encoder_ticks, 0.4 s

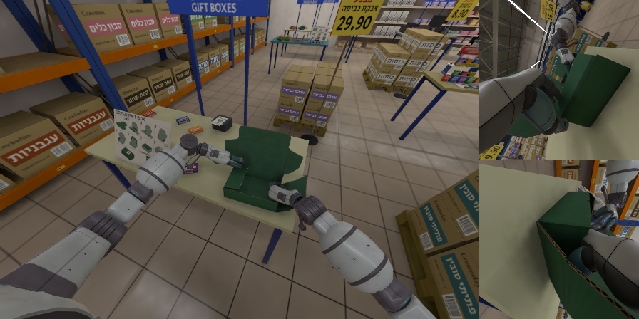R joints 26 37 -36 110 19 -32 -51, 672 -124 811, 82 -15 -55, 18 98 0, 0, tips 21 46 152, 31 63 155, 7 63 152. L joints 48 33 -31 82 105 -67 -111, 738 119 885, 45 -51 -74, 39 85 -36, 50, tips 21 -23 153, 30 -93 155, 5 -93 154. Torso joints 522. Base. Head 8 45. Camera 161 12 1499, 70 10 -71, 14 -99 0
2349,2466,1634,3303,2270,1689,1466,0,21,46,152,31,63,155,7,63,152,2595,2425,1700,2978,3244,1287,783,50,21,-23,153,30,-93,155,5,-93,154,522,0,0,2048,2139,2560

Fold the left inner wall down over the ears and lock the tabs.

2339,2459,1635,3284,2250,1721,1457,0,25,77,139,28,41,144,7,55,149,2525,2426,1719,3043,3168,1399,679,51,21,-23,153,30,-95,155,5,-93,154,520,0,0,2048,2139,2560
